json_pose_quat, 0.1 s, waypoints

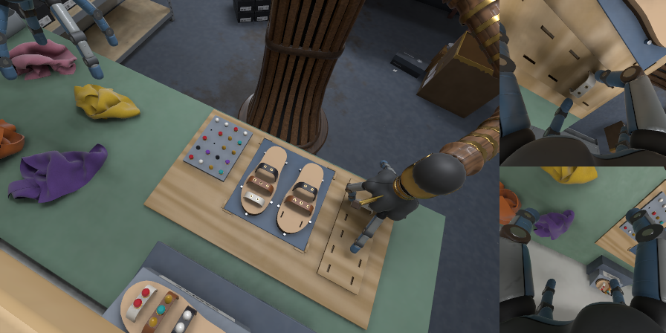R 555 -607 350, 28 1 -96, 47 87 14, 195, tips 0 -110 179, 109 0 179, 0 109 179, -109 0 179. L 699 197 56, -6 2 -100, -35 -94 0, 70, tips 0 44 179, 146 0 157, 0 -45 179, -146 0 158. Camera 945 -174 743, -42 0 -91, -13 99 6
{"right": {"position": [0.555, -0.607, 0.350], "rotation": [0.135, 0.251, 0.958, 0.040], "gripper": 0.195, "thumb": [0.000, -0.110, 0.179], "index": [0.109, 0.000, 0.179], "middle": [0.000, 0.109, 0.179], "ring": [-0.109, 0.000, 0.179]}, "left": {"position": [0.699, 0.197, 0.056], "rotation": [0.006, -0.984, 0.176, 0.034], "gripper": 0.070, "thumb": [0.000, 0.044, 0.179], "index": [0.146, 0.000, 0.157], "middle": [0.000, -0.045, 0.179], "ring": [-0.146, 0.000, 0.158]}}

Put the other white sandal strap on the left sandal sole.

{"right": {"rotation": [0.134, 0.250, 0.958, 0.042]}, "left": {"position": [0.699, 0.197, 0.048], "rotation": [0.005, -0.984, 0.177, 0.031], "gripper": 0.068, "thumb": [0.000, 0.042, 0.179], "index": [0.146, 0.000, 0.158], "middle": [0.000, -0.043, 0.179], "ring": [-0.145, 0.000, 0.158]}}
